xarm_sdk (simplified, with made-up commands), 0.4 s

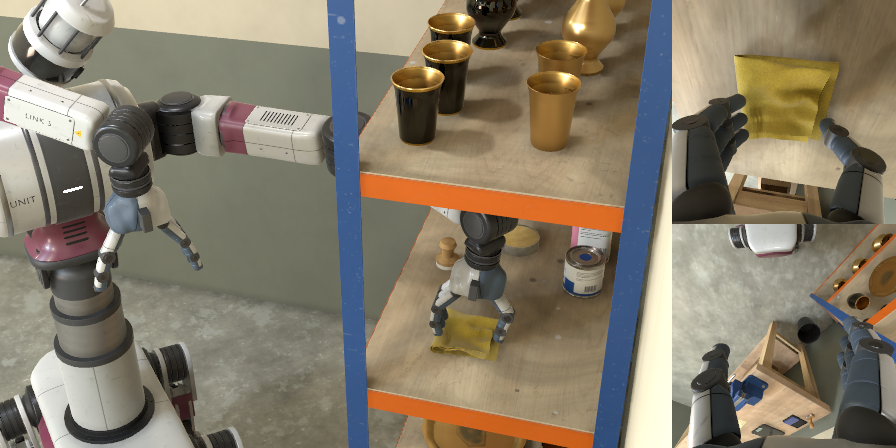R 458 43 258, 0 0 -100, 0 100 0, 126, tips 0 -75 145, 23 74 147, 0 74 147, -23 74 147. L 601 554 35, -7 -8 -99, 69 71 -10, 85, tips 0 52 145, 23 -51 147, 0 -51 147, -23 -51 146. Camera 1776 -242 1194, -76 35 -55, 45 89 -4
right.set_servo_cartesian([458.1, 43.1, 257.9, -180.0, 0.0, 180.0])
right.set_gripper_position(850)
right.move_thumb(0.0, -75.3, 145.1)
right.move_index(23.0, 73.6, 146.7)
right.move_middle(0.0, 73.6, 146.7)
right.move_ring(-23.0, 73.6, 146.7)
left.set_servo_cartesian([601.0, 553.5, 34.9, -174.1, 0.2, 135.8])
left.set_gripper_position(573)
left.move_thumb(0.0, 51.9, 145.0)
left.move_index(23.0, -50.8, 146.7)
left.move_middle(0.0, -50.8, 146.7)
left.move_ring(-23.0, -50.6, 146.5)

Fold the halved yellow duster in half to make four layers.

right.set_servo_cartesian([458.2, 42.9, 257.9, -180.0, 0.0, 180.0])
left.set_servo_cartesian([601.4, 552.9, 20.8, -174.1, 0.3, 135.8])
left.set_gripper_position(581)
left.move_thumb(0.0, 52.7, 144.9)
left.move_index(23.0, -51.4, 146.7)
left.move_middle(0.0, -51.3, 146.7)
left.move_ring(-23.0, -51.1, 146.4)
